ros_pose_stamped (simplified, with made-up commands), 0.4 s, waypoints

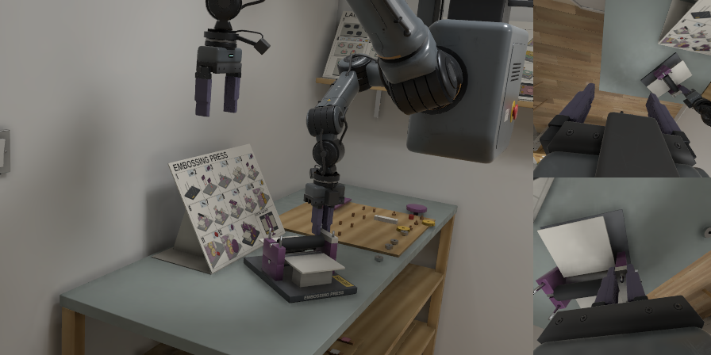R 328 -66 967, 0 0 -100, -58 -81 0, 19. L 432 315 1300, 0 0 -100, 0 -100 0, 94. Base. Camera -241 1388 1459, 44 -87 -23, -88 -47 8
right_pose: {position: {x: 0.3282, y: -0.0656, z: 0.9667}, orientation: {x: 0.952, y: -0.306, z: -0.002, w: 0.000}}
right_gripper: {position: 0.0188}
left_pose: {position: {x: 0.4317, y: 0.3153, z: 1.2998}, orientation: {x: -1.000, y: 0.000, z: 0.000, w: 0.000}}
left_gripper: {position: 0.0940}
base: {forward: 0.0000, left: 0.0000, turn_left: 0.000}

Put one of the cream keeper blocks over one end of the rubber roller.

right_pose: {position: {x: 0.3282, y: -0.0656, z: 0.9659}, orientation: {x: 0.952, y: -0.306, z: -0.002, w: 0.000}}
right_gripper: {position: 0.0288}
base: {forward: 0.0000, left: 0.0002, turn_left: 0.000}
